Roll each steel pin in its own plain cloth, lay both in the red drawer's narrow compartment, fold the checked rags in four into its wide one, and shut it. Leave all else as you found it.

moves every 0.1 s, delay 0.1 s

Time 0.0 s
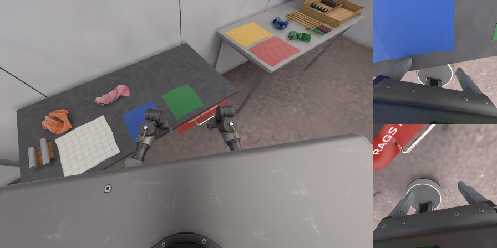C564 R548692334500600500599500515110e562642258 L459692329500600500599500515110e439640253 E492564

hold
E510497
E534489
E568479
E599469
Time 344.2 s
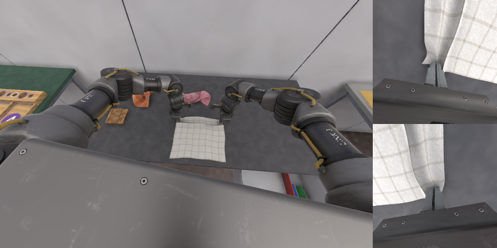C560 R556675354500600501507499600003e590577311 L485675358500600501494501400002e432581341 E512560

R499461475 L498461476e488466510
R499475483502500500500 L498476483501500500500e495475507
L499491492
R500499500
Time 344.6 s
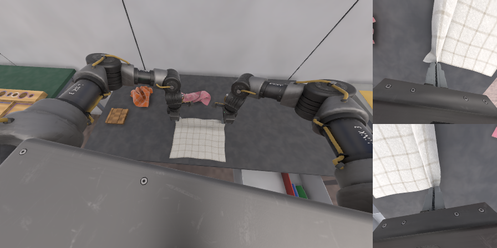C560 R556665348500600504507496600003e598571311 L484665352500600504493504400002e429572345 E512560

hold
hold
hold
hold
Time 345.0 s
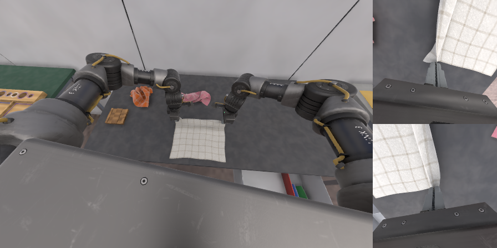C560 R556665348500600504507496600003e598571311 L484665352500600503494503400002e429572344 E512560

hold
hold
hold
hold
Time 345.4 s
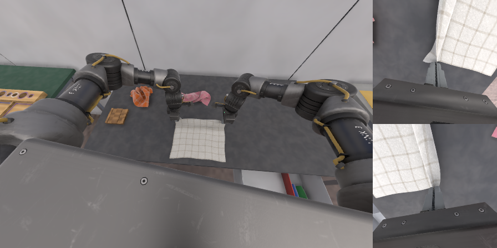C560 R556665348500600504507496600003e598571310 L484665352500600503494503400002e429572344 E512560

hold
hold
hold
R500499498 L500498498
R499490487 L499489488501500500500e499486503
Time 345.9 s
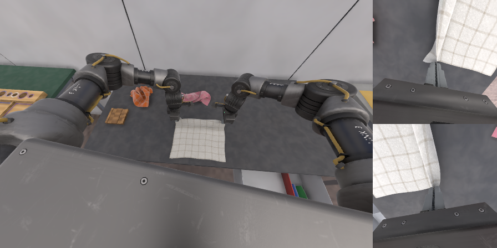C560 R556665348500600504507496600003e598571311 L484665352500600503494503400002e429572344 E512560

R498480476502500500500e516485496 L498479476502500500500e500473506
R497476466503500500500e519479496 L497476467503500500500e502469506
R498479462503500500500e516476497 L497479463e503478504
R498485460502500500500e512480498 L497485462502500500500e508481503
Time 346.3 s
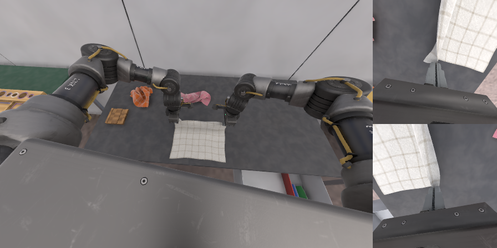C560 R555658338500600507507493600003e605564309 L484658343501600507494507400002e429562346 E512560

R497491461502500500500e509487498 L497491462502500500500e513486502
R497498461 L497498462502500500500e517495501
R497502461502500499500 L497502461502500500500e520499501
R497508461502500499500e497503501 L497508461502501500500e527502500
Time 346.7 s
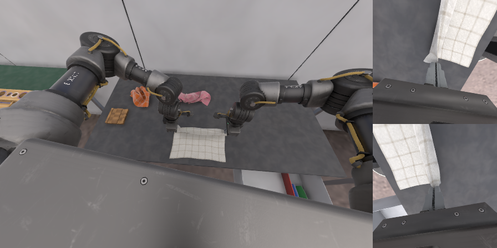C560 R554655323500600510507490599002e608562308 L482655328501600510494510401002e435559347 E512560

R496513462502500500500e494505503 L497513463502501500500e529507498
R497519464502500500500e493513501 L497519464502500500500e529520496
R497523466502500500500e493523499 L497523467502500500500
R497528468502500500500 L497528469502500500500
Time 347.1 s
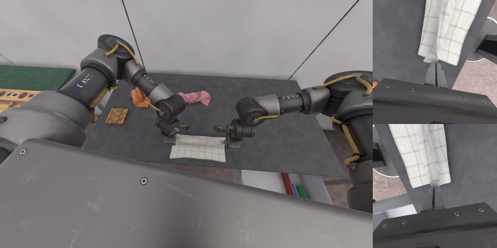C560 R552661309501599513507487599002e605567309 L481660314501599513493513401002e446565345 E512560

R498529473502500500500 L498529474502500500500
R499521483 L499520483502500500500
R499509493 L500508493
L499501499
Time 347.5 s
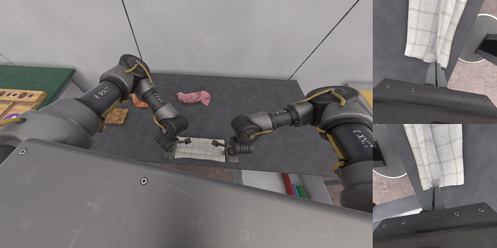C560 R551670300501599515507485599002e604575307 L481669305502599515493516401002e452575342 E512560

R500500500
hold
hold
hold
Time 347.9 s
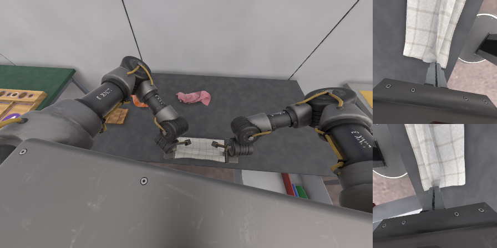C560 R552670300501599515507485599002e604575307 L480670305502599516493516401002e452575342 E512560

hold
R501500500
hold
hold
hold
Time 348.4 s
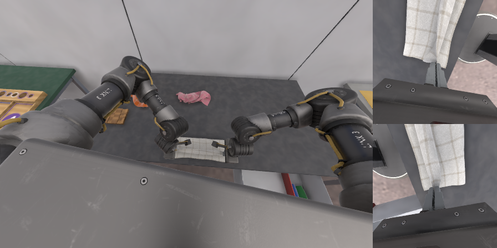C560 R552670300501599515507485599002e604575307 L480669305502599516493516401002e452575342 E512560

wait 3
R500505499501500500500 L500506500
R500511499 L500511500
R500515499501500499500 L500515500501500501500
R500514500 L500514500
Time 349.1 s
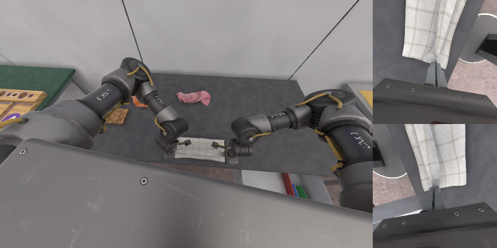C560 R552673300501599516507484598002e604578306 L481672305501599516493516401002e451578342 E512560

R500514500501500500500 L500514500501500500500
R500513500501500500507 L500513499501500499514
R500509498 L500509498501500500508
R499503496501500500516 L500503496500500500512
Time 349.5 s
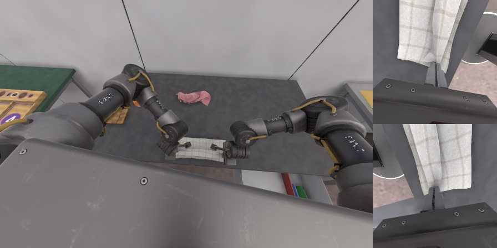C560 R552678300502599517507483598009e604582304 L481677305501599517493517402014e451582340 E512560

R499499496 L500500495500500500500
R499499495500500500508 L499499495500500500518
R499499495 L499499495
R500499495500500500509 L500499495500500500509
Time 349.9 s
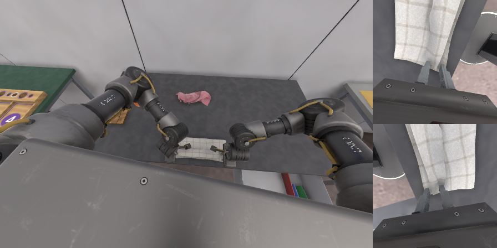C560 R551678298502598517507482598026e603583304 L480678303501599517493517402027e452583340 E512560

R500499495 L500499495
R500499495500500500509 L500499495500500500509
R499499495 L500499495
R499499495 L500499495
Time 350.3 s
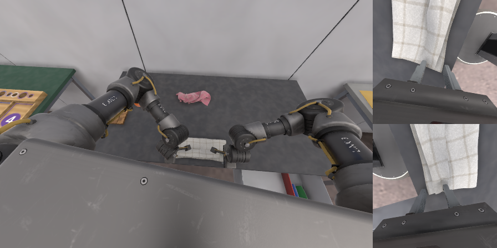C560 R551678296502598518507482598044e603583304 L480677302501599517493517402045e454583339 E512560

hold
hold
hold
R501497513494500500531 L502497512494500501530
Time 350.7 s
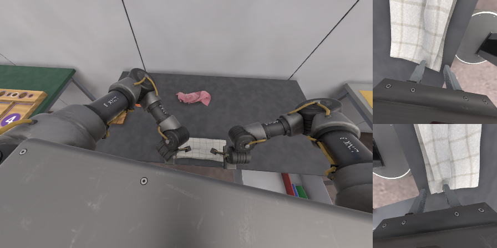C560 R551677295502598518507482598044e603584304 L480677301501599517493517402045e455584339 E512560

R501495524489500501500e507480504 L505495522489500501500
R500498524491500501500 L504498522491500500500
R499505512 L502506511
R499510503 L500510502
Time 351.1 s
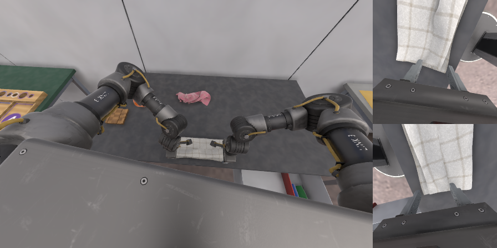C560 R552677302501600507507493599075e605579305 L482677306500600507493507401075e444580341 E512560

R501510500 L501509501
R501507503 L501506503
R501503507 L500503507e498497501
R500501510500500500500 L500501509
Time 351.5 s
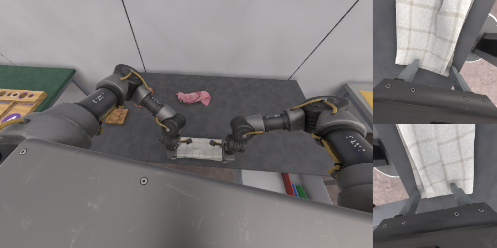C560 R551680303501600507507493599076e604581305 L482680308500600507493507401075e443581342 E512560

R500501509 L500500510
R501501509 L501500509
R501501509 L501500509
R501501509 L501500509
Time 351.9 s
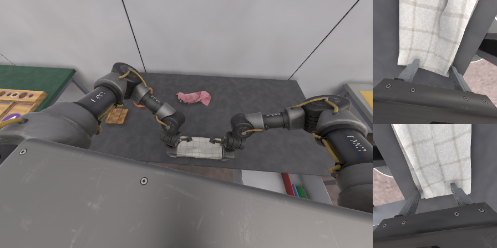C560 R552680307501600507507493600076e605580305 L482680311500600507493507401075e441580342 E512560

R501501509 L500500508
L500500506
hold
hold
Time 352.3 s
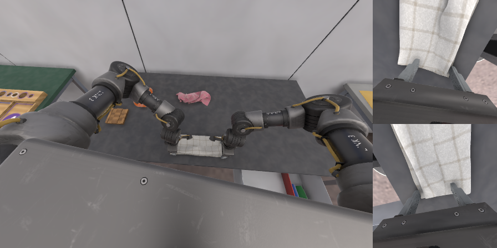C560 R552680309501600507507493600076e605580305 L482680314500600507493507401075e440579342 E512560

hold
R500501501
R500499500499500500492 L501499499498500500493
R501497500497500500500 L503498496497500500500
R501497500496500500500 L504497497496500500500
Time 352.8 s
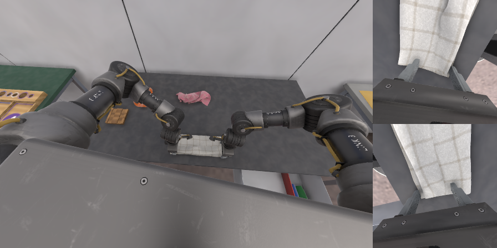C560 R552680309501600506507494600067e605579305 L482680314500600506493506400075e440579342 E512560

R501499503497500500500 L503499499496500500500
R500501503498500501500 L501501501
R500503502 L499504501498500500500
R500504501499500500500 L499504500
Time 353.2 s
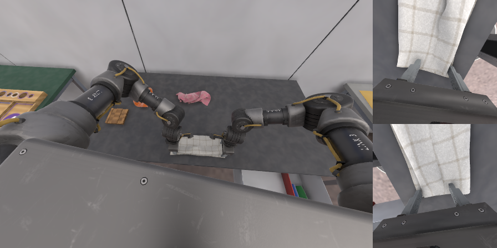C560 R552680310500600502507498600068e605579305 L483680313500600502493502400068e439579342 E512560

R500504500 L500504500
R500503500 L500503500
hold
hold
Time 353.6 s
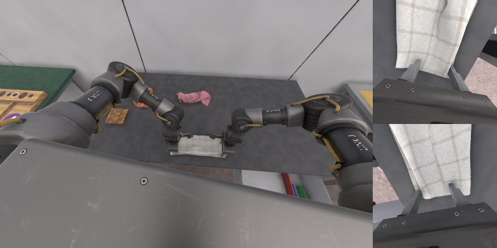C560 R552681310500600501507499600068e604580305 L483681314500600501493501400068e439580342 E512560

hold
R500502501500500500506 L500502501500500500504
R500502503500500500512 L500502502500500500509
R500502504 L500502503
R500502504500500500506 L500502503500500500504
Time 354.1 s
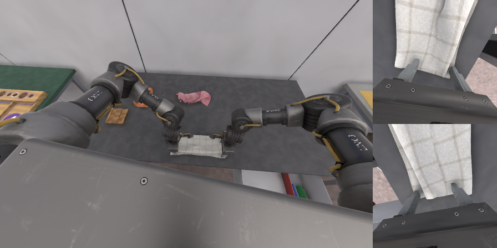C560 R552681311500600501507499600079e604579306 L483681314500600501493501400077e439579342 E512560

R501502504 L500502504
R501502504500500500506 L500502504500500500505
R501502504 L500502504
R500502504500500500505 L500502503500500500505
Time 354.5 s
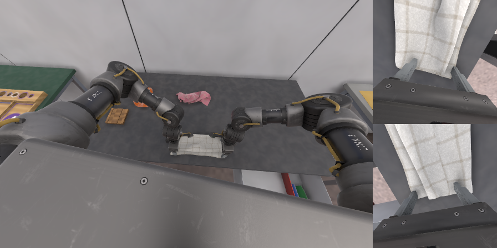C560 R552681312500600501507499600091e604579306 L484681315500600501493501400086e439579343 E512560

R500502504 L500502504
R500502504500500500506 L500502504500500500504
R500502505 L500502504
R501502504500500500506 L500502504500499500505
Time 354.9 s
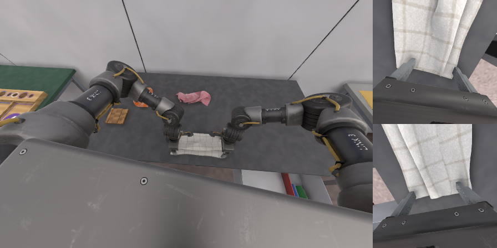C560 R552681313500600501507499600102e604579306 L484681316500600501493501400094e438579343 E512560

R501502504 L500502504
R501502504 L500502503
hold
L500502502
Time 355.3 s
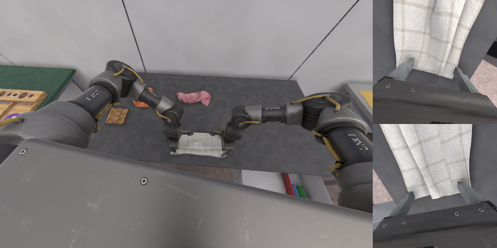C560 R553681315500600501507499600107e604579306 L484681317500600501494501400099e438579343 E512560

hold
hold
hold
R500496501 L499496501
R500490501500500500490 L500490501500500500490
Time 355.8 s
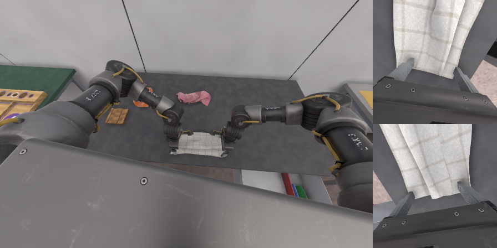C560 R553681315500600501507499600107e604578306 L484681317500600501494501400099e438578343 E512560

R500490504500500500490e500489504 L500490503500500500490
R500495507500500500469 L501495504499501500472
R500498510499500500500 L501498505
R501499511499500500464 L501499506499500500468
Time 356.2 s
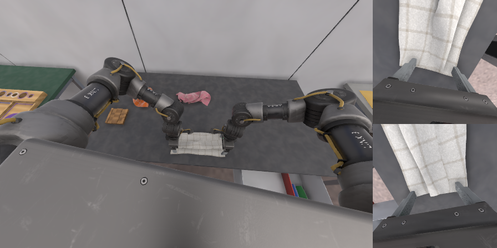C560 R553678317500600501507499600098e603575307 L484678318500600500493500400089e437576343 E512560

R501500511499500500500 L501500507
R501500510499500500468 L501500506499500500460
R500500510 L501500505498500500460
R501499510499500500482 L500499505498500500460
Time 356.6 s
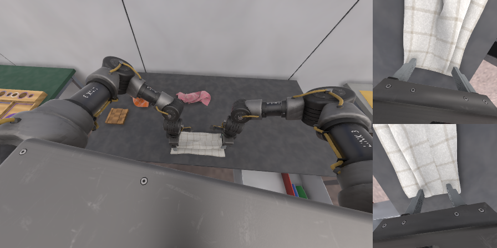C560 R553678321500600499507501600046e602575308 L484677321500600499493499400085e437575343 E512560

R500500510 L500500506499500501460e502496501
R501499511499500500483 L500500506499500501460e502496501
R501500511498500500500 L501500506499500500466e501496501
R501500510 L501500506
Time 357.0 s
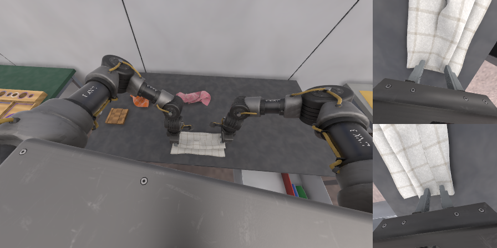C560 R553678325500600498507502600015e600574309 L484678323499600497493497400042e437574344 E512560

R500502506 L501502504
R500504503 L500504501
R500506500 L500506499
R500506500 L500506500
